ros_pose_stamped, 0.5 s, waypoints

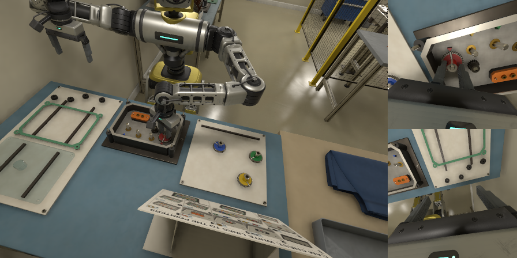R 282 -319 258, 0 -5 -100, -5 -100 5, 110. L 408 62 60, 0 0 -100, -50 -87 0, 28. Base. Camera 873 196 692, -63 -3 -77, -17 98 11
right_pose: {position: {x: 0.2816, y: -0.3190, z: 0.2576}, orientation: {x: 0.999, y: -0.024, z: -0.001, w: 0.024}}
right_gripper: {position: 0.1100}
left_pose: {position: {x: 0.4077, y: 0.0617, z: 0.0602}, orientation: {x: -0.966, y: 0.259, z: 0.000, w: 0.001}}
left_gripper: {position: 0.0281}
base: {forward: 0.0000, left: 0.0000, turn_left: 0.000}

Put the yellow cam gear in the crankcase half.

right_pose: {position: {x: 0.2815, y: -0.3191, z: 0.2574}, orientation: {x: 0.999, y: -0.024, z: -0.001, w: 0.024}}
left_pose: {position: {x: 0.4198, y: 0.1031, z: 0.0992}, orientation: {x: -0.976, y: 0.217, z: 0.000, w: 0.001}}
left_gripper: {position: 0.0321}
base: {forward: 0.0000, left: -0.0001, turn_left: 0.000}
